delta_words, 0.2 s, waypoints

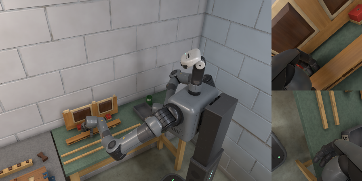R 194 1093 1074, 64 76 -4, -62 55 55, 50, tips 17 13 123, 27 80 125, 6 80 125, -16 80 121. L -348 1152 1085, -5 100 -5, 53 -1 -85, 62, tips 17 -7 123, 27 -86 125, 6 -86 124, -16 -86 121. Base. Camera 1180, 0 58 82, 100 0 0

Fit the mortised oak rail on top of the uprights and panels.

R right 0 open 1t500500500i500501500m500500500r500500500 L down 2 tipaway 0 open 1t500500500i500500500m500500500r500500500 B500500500
